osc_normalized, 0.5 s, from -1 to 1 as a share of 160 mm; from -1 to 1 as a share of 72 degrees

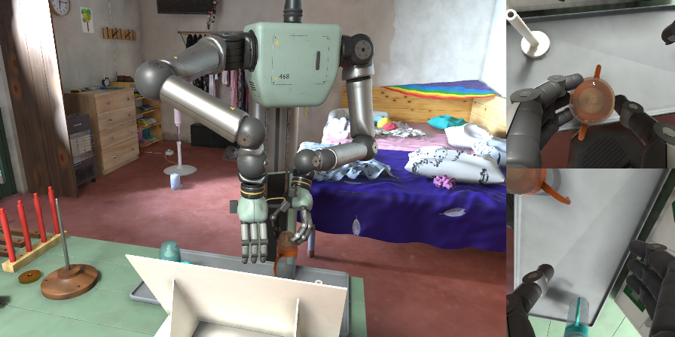R 468 -262 155, 0 -1 -100, 99 -17 0, 85, tips 0 -52 145, 23 50 146, 0 50 147, -23 50 147. L 411 -134 136, 41 -38 -83, -67 -74 1, 45, tips 0 34 144, 23 -17 146, 0 -29 146, -23 -26 146. Base. Camera 1285 -505 645, -91 27 -31, 28 96 1

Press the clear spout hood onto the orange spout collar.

[0.000, -0.002, -0.001, 0.000, 0.000, 0.000, -0.35, 0.000, 0.000, 0.000, 0.000, 0.000, 0.000, 0.000, 0.000, 0.000, 0.000, 0.000, 0.000, -0.003, 0.003, 0.023, 0.000, 0.000, 0.000, 0.52, 0.000, 0.010, 0.007, 0.000, 0.000, 0.000, 0.000, 0.000, 0.000, 0.000, 0.000, 0.000, 0.000, 0.000, 0.000]
